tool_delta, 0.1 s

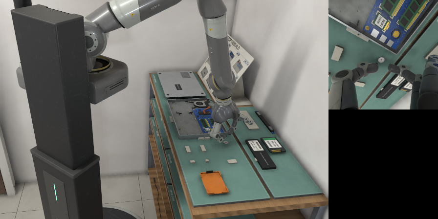R 304 790 1127, 21 98 5, 75 -20 63, 23, tips 0 -24 158, 30 120 161, 0 22 160, -30 124 157. Base. Camera 837, 2 51 86, 100 -5 0

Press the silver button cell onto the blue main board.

R500499510508505500501t500499500i500504496m500500500r500501500 B500500500
